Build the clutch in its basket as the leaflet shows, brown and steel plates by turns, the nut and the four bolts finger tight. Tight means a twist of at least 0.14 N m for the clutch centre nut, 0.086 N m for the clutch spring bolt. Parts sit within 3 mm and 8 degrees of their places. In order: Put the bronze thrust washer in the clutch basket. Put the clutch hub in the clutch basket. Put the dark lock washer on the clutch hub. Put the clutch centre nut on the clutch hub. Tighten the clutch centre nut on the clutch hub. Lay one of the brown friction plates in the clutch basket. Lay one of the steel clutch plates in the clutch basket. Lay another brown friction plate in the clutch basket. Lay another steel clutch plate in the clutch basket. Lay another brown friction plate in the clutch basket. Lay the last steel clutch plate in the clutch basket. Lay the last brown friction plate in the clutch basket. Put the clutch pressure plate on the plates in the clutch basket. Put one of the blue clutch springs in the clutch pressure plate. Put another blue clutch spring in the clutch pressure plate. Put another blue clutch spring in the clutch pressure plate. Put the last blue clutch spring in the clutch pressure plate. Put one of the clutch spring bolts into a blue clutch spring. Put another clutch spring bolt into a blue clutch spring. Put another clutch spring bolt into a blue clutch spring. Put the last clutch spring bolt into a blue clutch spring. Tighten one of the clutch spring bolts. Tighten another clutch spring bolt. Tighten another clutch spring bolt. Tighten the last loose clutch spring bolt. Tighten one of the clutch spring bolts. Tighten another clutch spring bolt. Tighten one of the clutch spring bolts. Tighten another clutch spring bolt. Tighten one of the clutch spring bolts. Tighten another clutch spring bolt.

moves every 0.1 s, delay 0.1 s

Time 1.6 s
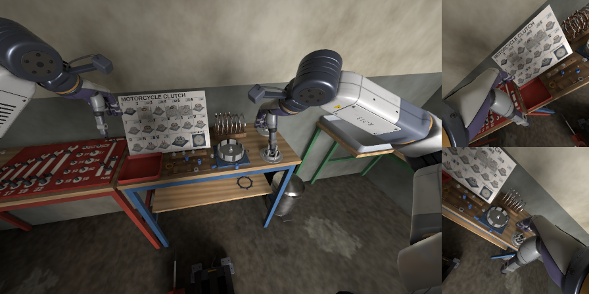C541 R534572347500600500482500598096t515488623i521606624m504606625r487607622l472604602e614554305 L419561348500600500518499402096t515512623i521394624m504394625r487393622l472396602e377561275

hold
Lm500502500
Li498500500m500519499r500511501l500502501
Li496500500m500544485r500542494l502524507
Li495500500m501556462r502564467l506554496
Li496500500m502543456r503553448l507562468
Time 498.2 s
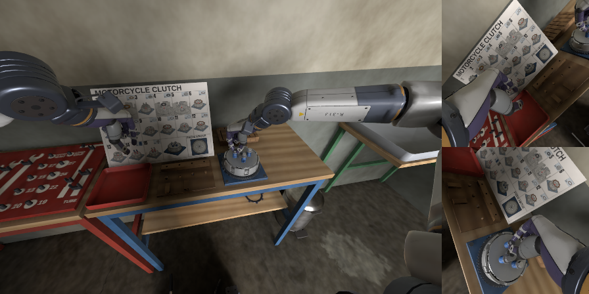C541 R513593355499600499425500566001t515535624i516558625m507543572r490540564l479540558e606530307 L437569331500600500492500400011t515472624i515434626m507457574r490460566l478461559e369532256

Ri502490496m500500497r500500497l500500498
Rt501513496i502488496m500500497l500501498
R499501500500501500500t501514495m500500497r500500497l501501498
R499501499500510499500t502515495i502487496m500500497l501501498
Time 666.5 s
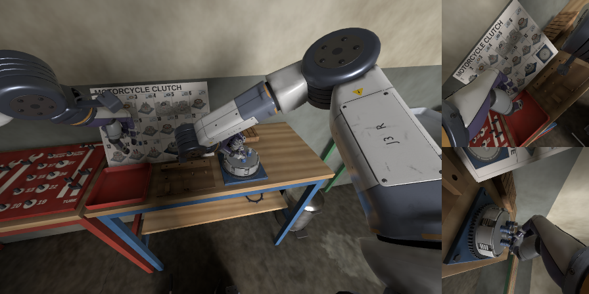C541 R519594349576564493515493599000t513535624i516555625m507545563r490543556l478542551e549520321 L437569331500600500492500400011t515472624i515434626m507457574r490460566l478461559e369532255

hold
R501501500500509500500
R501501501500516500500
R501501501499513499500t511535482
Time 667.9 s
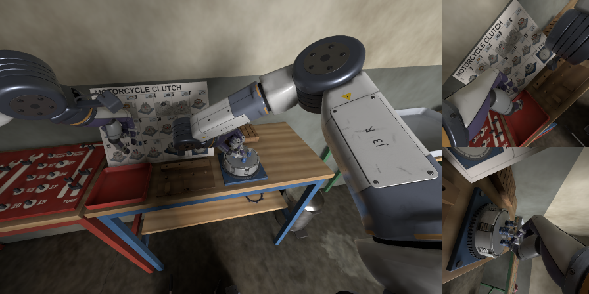C541 R518594349574564482530493595000t517539623i516554625m507545563r490543556l478542551e546522322 L437569331500600500492500400011t515472624i515434626m507457574r490460566l478461559e369532255

hold
Rt505529485i507470482
hold
Rt503521491i505478489
Rt501506498i501493498
Rt500499500i500501500
Rt500496500i499504500
Rt500494500i499505500m500500501
Rt499492501i499507500m500500502r500500503l500499501
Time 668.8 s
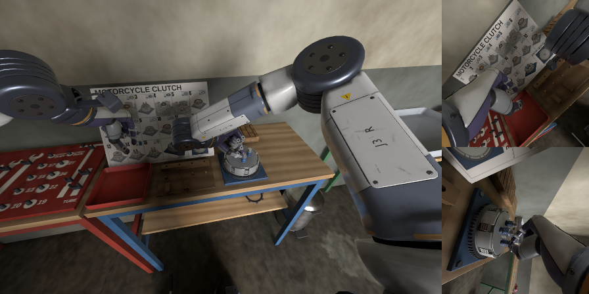C541 R518594350574564482530493595000t517537623i516556625m507545563r490543556l478542551e546522322 L437569331500600500492500400011t515472624i515434626m507457574r490460566l478461559e369532255

Rt498492501i499507500m500499507r500498506l501498505
Rt498496501i499504500m499499504r500498504l500498504
Rt499499501m499499507r500498506l501498504
Rm499500505l501498503
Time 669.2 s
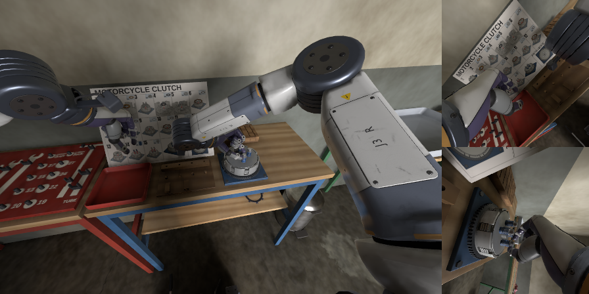C541 R518594350575564482530493595010t516529624i515564625m507544568r490542561l478540555e546522322 L437569331500600500492500400011t515472624i515434626m507457574r490460566l478461559e369532255

Rm500500505r500499504l501499503
hold
Rm500500502r500500502
Rl500501501
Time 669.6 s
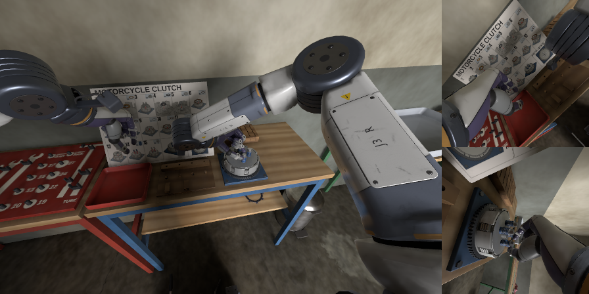C541 R518594350575564482530493595009t515529624i515564625m506543574r490540566l479538558e546522322 L437569331500600500492500400011t515472624i515434626m507457574r490460566l478461559e369532255

hold
Rl500501501
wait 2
R501499499
R503497499
R504495499
R502493499
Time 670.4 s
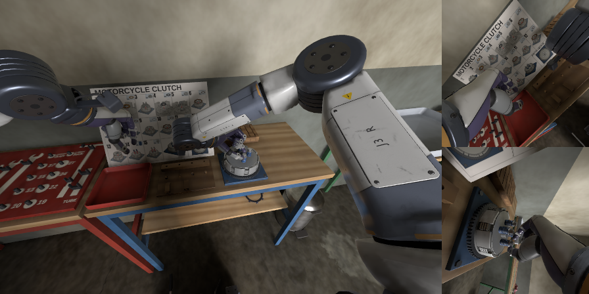C541 R519593349575564482530493595009t515529624i515564625m506543574r490540566l479539559e546522322 L437569331500600500492500400011t515472624i515434626m507457574r490460566l478461559e369532255

R500494498500492500500
R499497497500479500500
R500500496500470500500
R501500495500467500500
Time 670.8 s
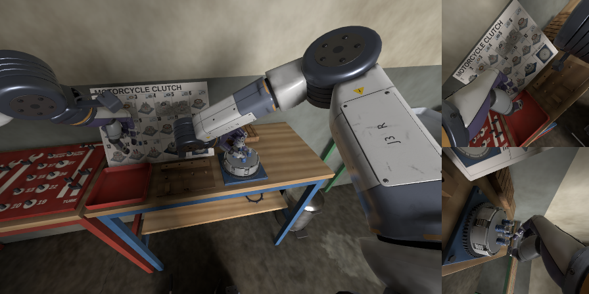C541 R519591349577564497510493599009t515529624i515564625m506543574r490540566l479539559e552517320 L437569331500600500492500400011t515472624i515434626m507457574r490460566l478461559e369532255

R500502496500475500500
R500505498500488500500
R500507500
R499507501
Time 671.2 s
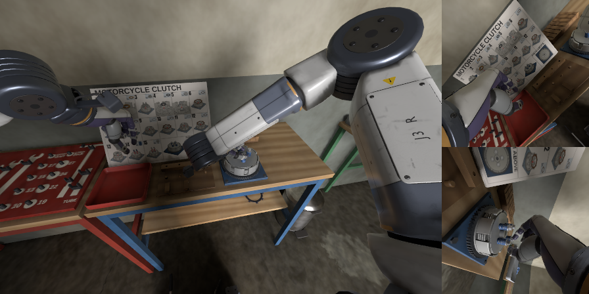C541 R519592349575564519481493598009t515529624i515564625m506543574r490540566l479539559e556515319 L437569331500600500492500400011t515472624i515434626m507457574r490460566l478461559e369532256

R500505500
R500503500
hold
hold
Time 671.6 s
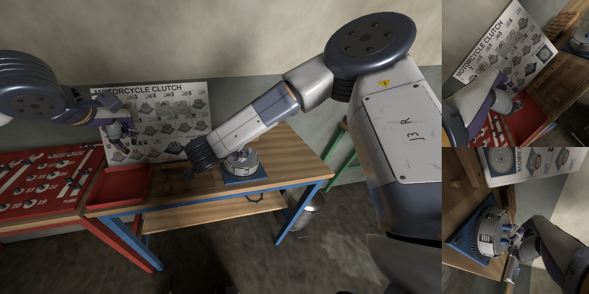C541 R519594349575564519482493598009t515529624i515564625m506543574r490540566l479539559e555516319 L437569331500600500492500400011t515472624i515434626m507457574r490460566l478461559e369532255

R500500500
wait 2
R501500500501500501500t500505500i501497500
hold
R501500500t500505500i501496500
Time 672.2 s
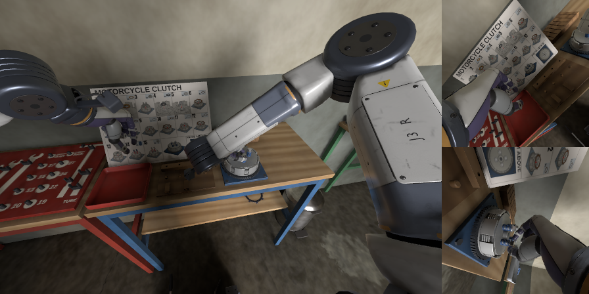C541 R519594349574564519482492598007t515531625i516563625m506543574r490540566l479539559e555516319 L437569331500600500492500400011t515472624i515434626m507457574r490460566l478461559e369532255

Rt500499500i500497501
R500500500i500497501
Ri500496500
Ri500495500
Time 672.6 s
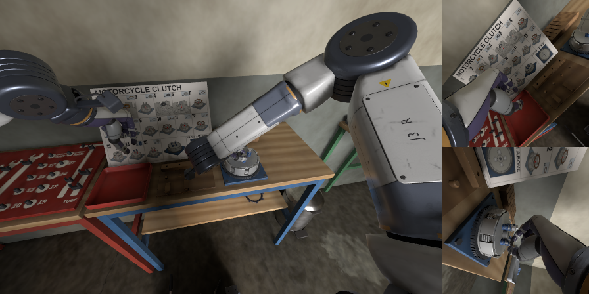C541 R519594349574564519482492598006t515530625i516559626m506543574r490540566l479539559e556516319 L437569331500600500492500400011t515472624i515434626m507457574r490460566l478461559e369532255

R500500500500501500500t501510498i501491497m500500499r500500499
R500500501500508500500m500500497r500500497l500500498
R500501502500516500500t501511498i502491497
R500501503500520500500i502490497m500500497r500500497l500500497
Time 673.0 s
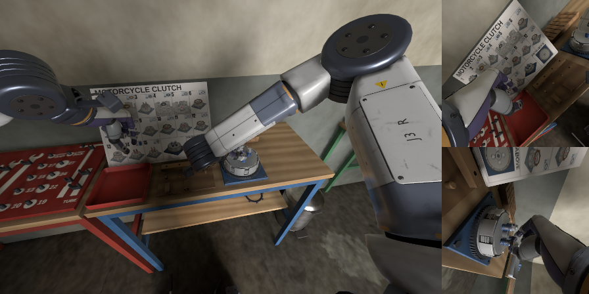C541 R519594349575564513489492599001t514534624i516557626m506544573r490541565l479539558e555516320 L437569331500600500492500400011t515472624i515434626m507457574r490460566l478461559e369532256

R500500502500519500500t502510497i502489496m500500497r500500497
R500501501500512500500t503512497i502488496m500500497l500501498
Rt504513496i502486495r500501498
Rt504515495i502486495
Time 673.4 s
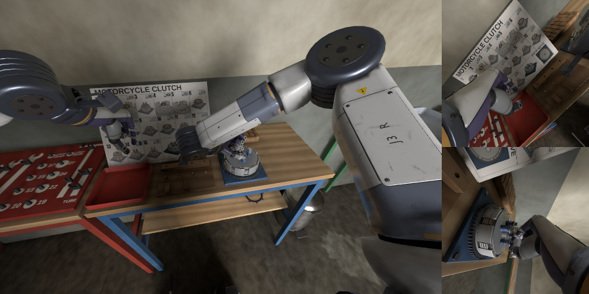C541 R519594349576564497511492599001t513534625i517556626m506544569r490540561l478540556e550519321 L437569331500600500492500400011t515472624i515434626m507457574r490460566l478461559e369532255

Rt504516495i502485494
Rt504516494i502483493
Rt504517494i502482493m500500499
Rt505519494i503481493l501500499
Rt505520493i503481492r500500499
Rt506521492i504479491
R501500500499505500500
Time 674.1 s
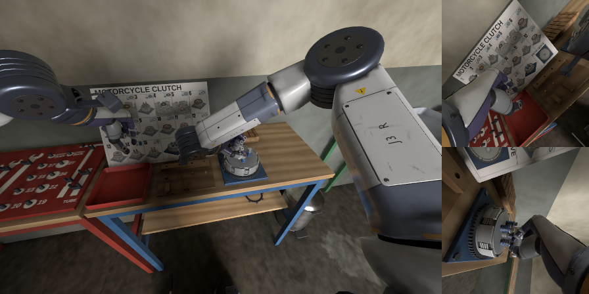C541 R519594349576564497511491599000t513535624i516556626m506544568r490541560l479540554e550519321 L437569331500600500492500400011t515472624i515434626m507457574r490460566l478461559e369532255

R501500501499513500500t506523491i504478490m500500499r499500499l500500499
R501501501500514500500t506524490i504477489
R500501500500508500500t506525490i504476489m500501498
Rt506526489i503475488r500501499
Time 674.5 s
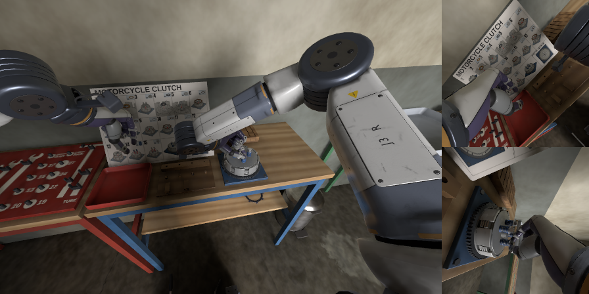C541 R520594349575565486525492596000t514535624i517556626m506544567r490541559l479540554e548522322 L437569331500600500492500400011t515472624i515434626m507457574r490460566l478461559e369532255

R500501499t507528488i504474487l500501499
hold
Rt508530486i505473486m500500499r500501499
Ri505472485
Rt508532485i505471485r500500499
Ri506470484m500500499r500500499l500500499
R500500500500500500500t509533484i506469484
Rt509534483i506468483m500500499
Rt509536482i506468482m500500499r500501499
Rt509537481i507467481m500500499
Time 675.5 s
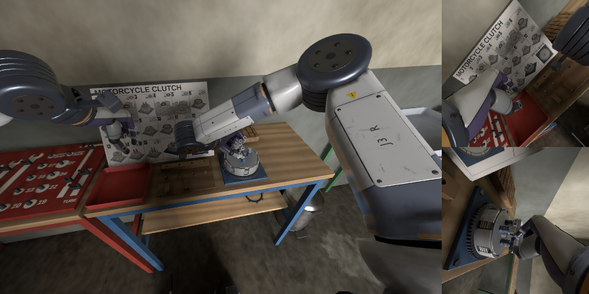C541 R519594349575565487525491597000t513535624i516555625m506545564r490543557l478541552e548522322 L437569331500600500492500400011t515472624i515434626m507457574r490460566l478461559e369532255

R500500500500500500500
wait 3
Rt510535483i507469483m500500499r500500499l500501499
Rt505518494i503484494
Rt500499500i500501500m500500501r500500501l500500501
Rt500498500i500502500m500500501r500500501l500499501
Rt500496500i499504500
Rt501494499i499508499m500500502r500499502l500500501
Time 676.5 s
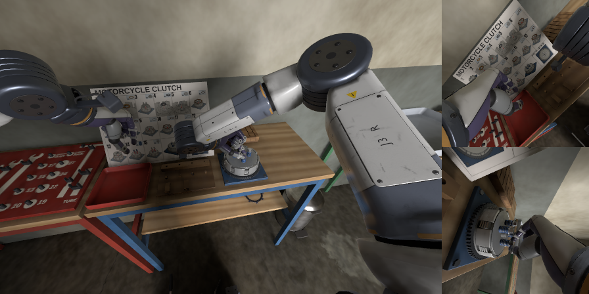C541 R519594349575565487525491597003t513533625i517557626m506545564r490543557l478542552e548522322 L437569331500600500492500400011t515472624i515434626m507457574r490460566l478461559e369532256

Ri498508499r500500503l500500503
Rt501498500m500498505r500498505l501498505
Rt501501500i499502500m500499504r500500504l501499503
Rm500497505l500500502
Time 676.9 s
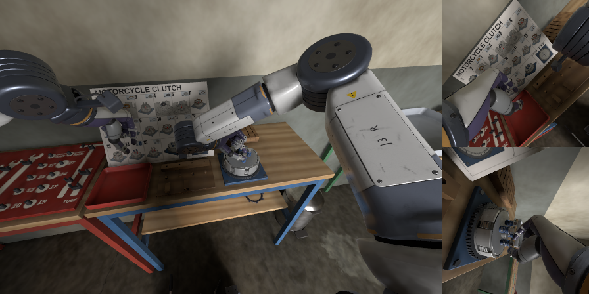C541 R519594349575565486525491597012t514527624i515565625m506544566r490542560l478541555e548522322 L437569331500600500492500400011t515472624i515434626m507457574r490460566l478461559e369532256

Ri500499501m500499504r500500502l501500502
Rl500500502
Rr500500502
Rm500501502r500500502l500500501
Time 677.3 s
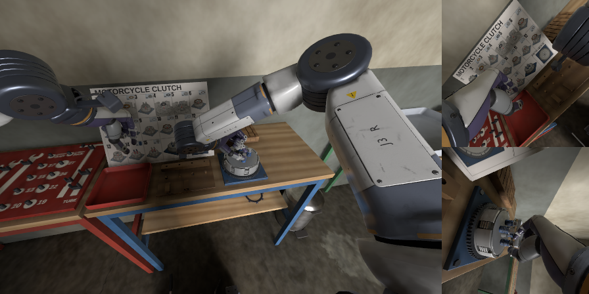C541 R519594349575565486525491597009t515529624i515565626m507542572r490542564l478540558e548522322 L437569331500600500492500400011t515472624i515434626m507457574r490460566l478461559e369532255

Rr500499501
Rr500499501
Rm500501501l501499501
Rr500499501
R500499500
R500497499
R500494499499499500500
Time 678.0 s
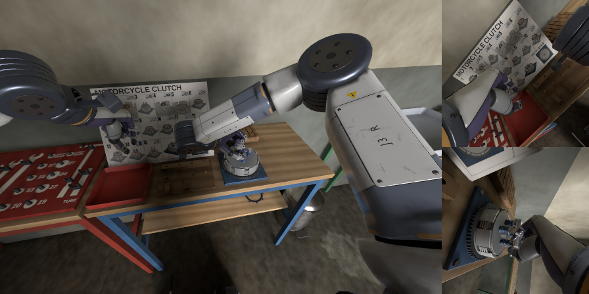C541 R519593349575564486525491596010t515529624i515565626m507543574r490540566l479539559e548521322 L437569331500600500492500400011t515472624i515434626m507457574r490460566l478461559e369532255

R500492498499492500500
R500492497500484500500
R500493496501477500500
R500495496500473500500
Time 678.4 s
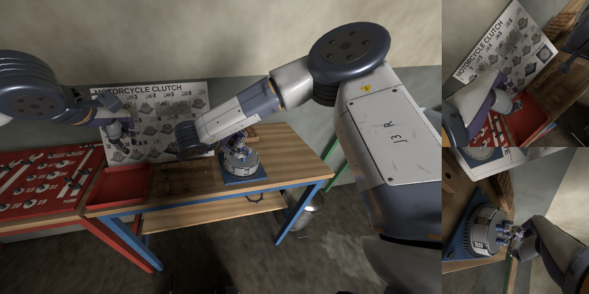C541 R520591349577564498509492599010t515529624i515565626m507544574r490540566l479539560e550518320 L437569331500600500492500400011t515472624i515434626m507457574r490460566l478461559e369532255

R501496496500472500500
R503498498500475500500
R508500507
R513503517500499500500
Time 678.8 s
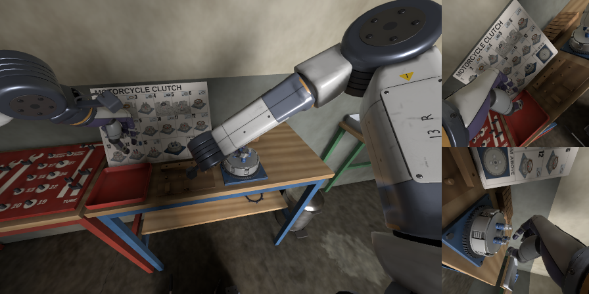C541 R520589349572564526473492596010t515529624i515565626m507544574r490540566l479539559e559512317 L437569331500600500492500400011t515472624i515434626m507457574r490460566l478461559e369532256

R514505519500505500500
R511508516500505500500
R506508509
R502508503
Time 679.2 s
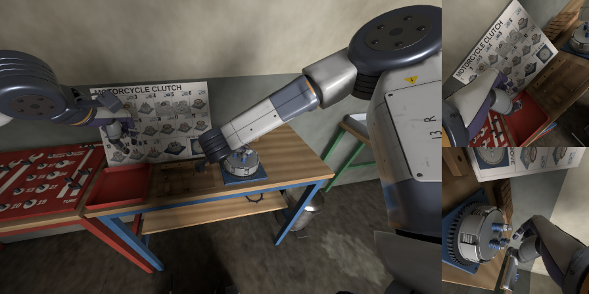C541 R525592356573564522477492597010t515529624i515565626m507544574r490540566l479539559e564514318 L437569331500600500492500400011t515472624i515434626m507457574r490460566l478461559e369532255

R500507500
R500505499
hold
hold
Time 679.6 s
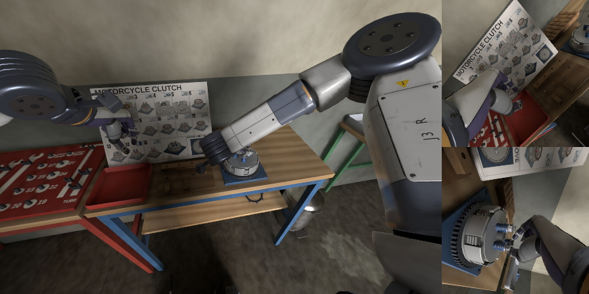C541 R525594356573564522478492597010t515529624i515565626m507544574r490540566l479539559e563516319 L437569331500600500492500400011t515472624i515434626m507457574r490460566l478461559e369532255

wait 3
R500500501500501500500t501504500i501493499
R499500501
R499500501t500504500
Rt500499500i500496500
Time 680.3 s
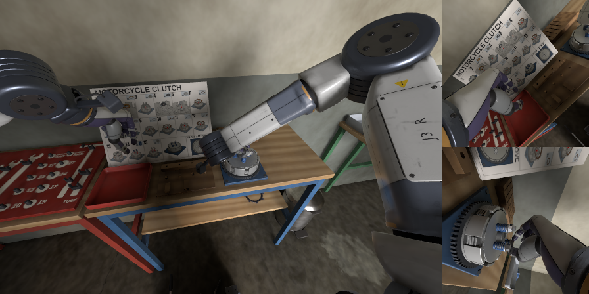C541 R525594356574564522478492597005t515531624i516560625m507544574r490540566l479539559e563516319 L437569331500600500492500400011t515472624i515434626m507457574r490460566l478461559e369532255

Rt501506499i501495499
Rt501507498i501495498m500500498r500500498l500500498
Rt501510498i501493498m500500497r500500497
R500500500499501500500i501493498m500500497l500500497
R500500501499508500500t501509498i501491498m500500497r500500497
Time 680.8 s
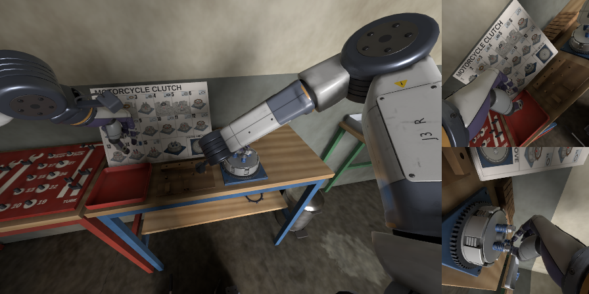C541 R525594356574564522478492597002t514533624i516557625m507544572r490540564l479539558e563516319 L437569331500600500492500400011t515472624i515434626m507457574r490460566l478461559e369532256

R500501502500516500500t502510497i502489496m500500497r500500497l501501498
R499501503500520500500t502511497i502488496m500500497l501501498
R500501503500519500500t502513496i502487495m500500497r500501497l500501498
R500501501500512500500t503514495i502487495m500500497l500500498
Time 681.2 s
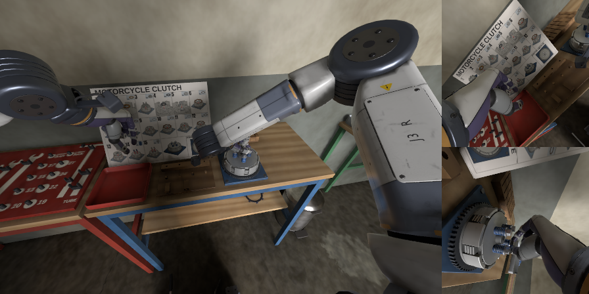C541 R525594356576564504501492600001t513534624i516556625m507544568r490540561l479540555e557519321 L437569331500600500492500400011t515472624i515434626m507457574r490460566l478461559e369532255

Rt504516495i502486495l500501498
Rt505517494i503485494r499501499
Rt505518494i503484494
Rt505519494i503483493
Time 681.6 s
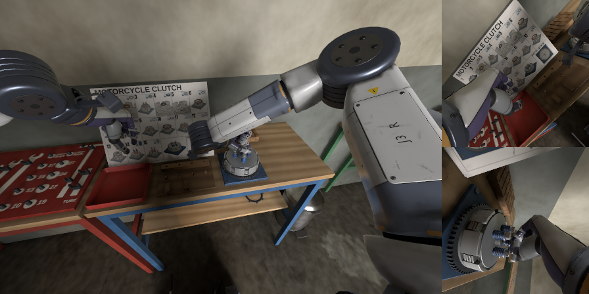C541 R525594357577564499508492599001t513534624i516556625m507544566r490541559l479541553e556520321 L437569331500600500492500400011t515472624i515434626m507457574r490460566l478461559e369532255

Rt505520493i503482492l500500501
Rt505521492i503480491
Rt505522492
Rt504523491i501479490
R499502500499504500500t504524490i501477489
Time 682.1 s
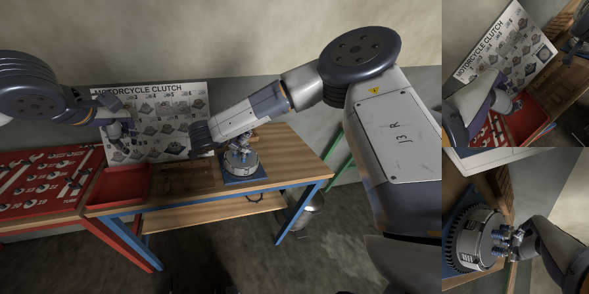C541 R525594357577564499508492599000t515535624i520556625m507544566r490542559l478541554e556519321 L437569331500600500492500400011t515472624i515434626m507457574r490460566l478461559e369532256

R500502502499512500500
R501500502500519500500t506526489i505476489l500500499
R501500502500521500500t507527488i505476488r500501499
R500501502500516500500t507528488i505474487m500501499
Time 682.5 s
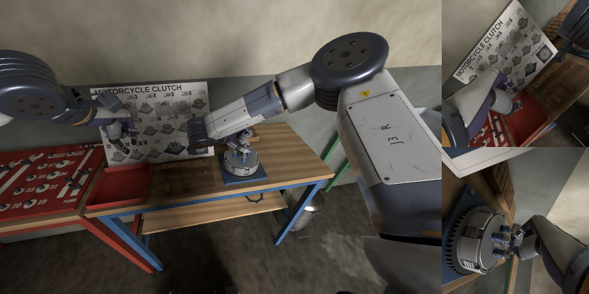C541 R525594357576564488522492597000t513535624i516556625m507544566r490542559l478541554e553522322 L437569331500600500492500400011t515472624i515434626m507457574r490460566l478461559e369532255

R500501501500508500500t507529487i505473486
hold
Rt508531485i505472485m500500499r500500499l501500499
Rt508532485i505471484
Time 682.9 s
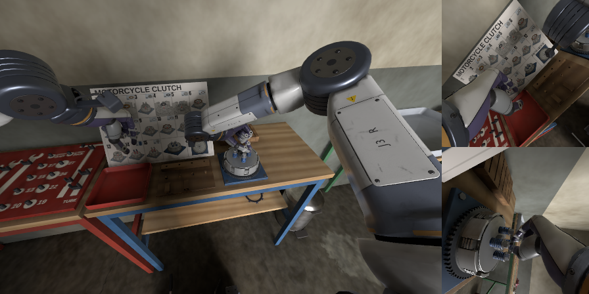C541 R525594357573564477536492593000t513535624i517556625m507545565r490542558l478541553e550524323 L437569331500600500492500400011t515472624i515434626m507457574r490460566l478461559e369532256

Rt508533484i506470483
hold
Rt508535482i506469482m500500499r500501499l500501499
R500500499
Rt507527488i505476488
Rt502509497i501491497r500499500l500499500
Rt500499500i500501500m500500501r500499501l500499501
Rt500497500i500503500
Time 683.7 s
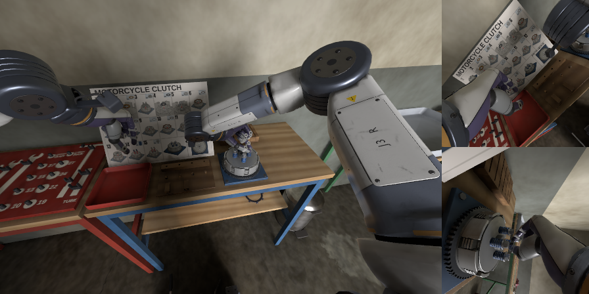C541 R525594357573564477536492593001t513534624i516556625m507545563r490543557l478541551e550524323 L437569331500600500492500400011t515472624i515434626m507457574r490460566l478461559e369532255

Rt500495500i499505500
Rt502494500i499507500m500501503r500500502l500500502
Rt502496500i499507500m500499507r500497504l501497503
Rt502499500i500504500r500498506l501498505
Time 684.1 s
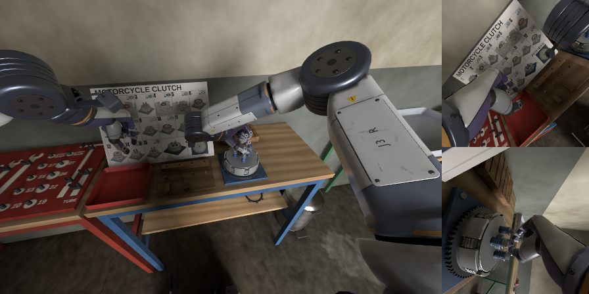C541 R525594357573564477536492593009t513530624i515562625m507545566r490542558l478541553e550524323 L437569331500600500492500400011t515472624i515434626m507457574r490460566l478461559e369532255

Ri500501500m499500504r500499505l501499504
Rm499500502l500500503
Rt502499501m499500502r500500502l500500503
Rm500500502r500500502
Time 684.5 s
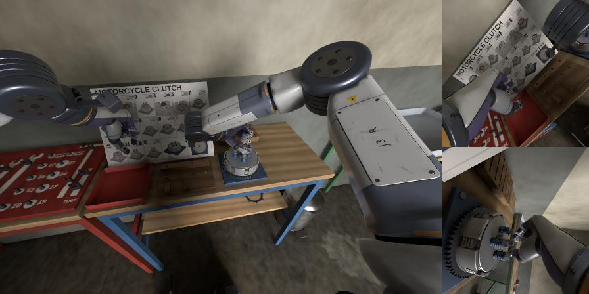C541 R525594357573564477536492593010t514530624i515565625m506544571r490540564l478539558e550524323 L437569331500600500492500400011t515472624i515434626m507457574r490460566l478461559e369532255

Rt502499501m500500502r500500502
Rm500500502
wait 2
R500497500
R500494500500499500500
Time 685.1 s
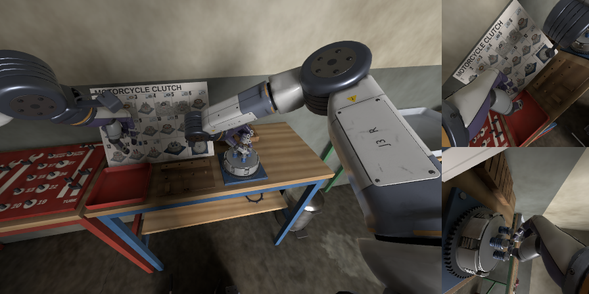C541 R525594357573564477536492593010t516530625i515565625m506544574r490540566l478539560e551524323 L437569331500600500492500400011t515472624i515434626m507457574r490460566l478461559e369532255

R500492499500492500500
R499491498500484500500t500500499
R499492496500476500500t499500499
R500494496500472500500
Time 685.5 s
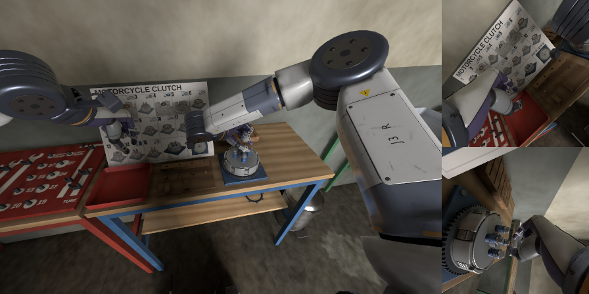C541 R525590357576564493516492598010t516529624i515565625m506544574r490540566l478539560e555519321 L437569331500600500492500400011t515472624i515434626m507457574r490460566l478461559e369532255

R501497495500470500500t499500500
R499498496500472500500
R490499497500487500500
R480501499500505500500
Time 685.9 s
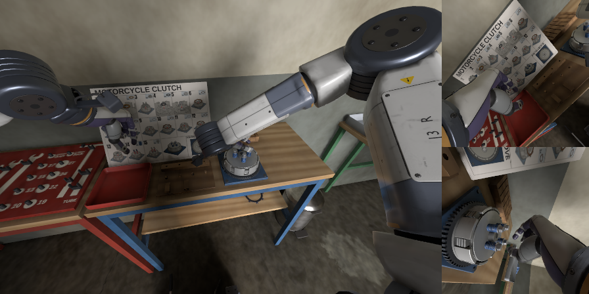C541 R525589356574564519482492598010t515529624i515565625m506544574r490540566l478539560e562514318 L437569331500600500492500400011t515472624i515434626m507457574r490460566l478461559e369532256

R469504500500515500500
R466506500500517500500
R477508499500512500500
R491510498
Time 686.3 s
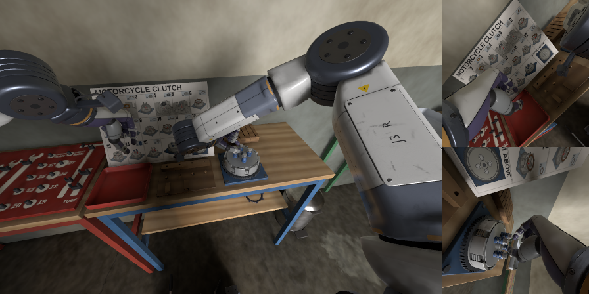C541 R513591355577564505501492600010t515529624i515565625m506544574r490540566l478539560e549518320 L437569331500600500492500400011t515472624i515434626m507457574r490460566l478461559e370532255

R500508499
R501506500
hold
hold
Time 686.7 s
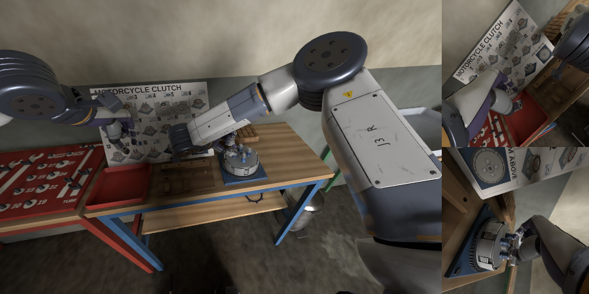C541 R512594355577564503503492600010t515529624i515565625m506544574r490540566l478539560e545521321 L437569331500600500492500400011t515472624i515434626m507457574r490460566l478461559e369532256

hold
hold
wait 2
Rt500504500i500497500
R500501499500501500500
